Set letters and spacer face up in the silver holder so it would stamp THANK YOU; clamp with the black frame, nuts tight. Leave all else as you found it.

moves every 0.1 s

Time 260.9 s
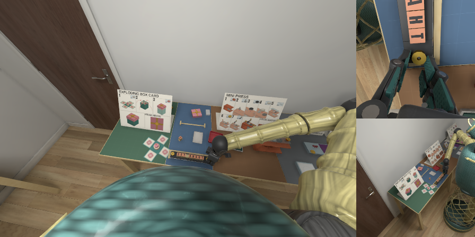C551 R550692318500600501544500590028e654575315

R502499507500459500500
R501499504499472500500
R500499501500488500500
hold
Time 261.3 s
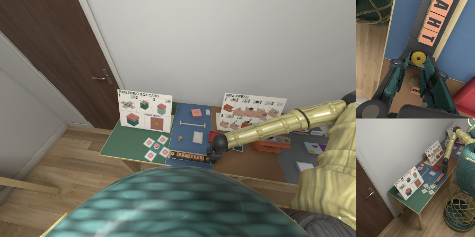C551 R551692320499600500511500599028e652569318

hold
R500500500500503499489
R499500498499516499500e504509496
R498500495499530500500
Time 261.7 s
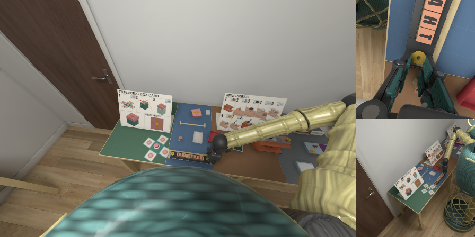C551 R551692319500600500528500596022e652570317

R496500493500541500500e510522488
R495500493500547500494e509524488
R495500494500545500500e508521489
R495500496500537500500
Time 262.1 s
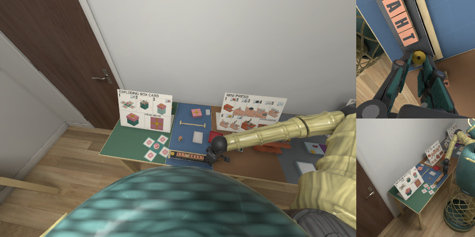C551 R549692316500600500580500560021e656580312

R496500498500522501500
R498500499500508501500
hold
hold
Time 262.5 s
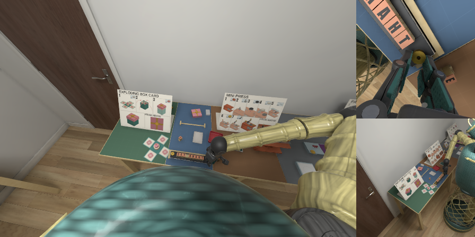C551 R548692316500600500587500549021e656582312

R501500501500484500510
R504500503500467500506e498485505
R505500505500456500500e496483506
R504499507500451500500e492478511
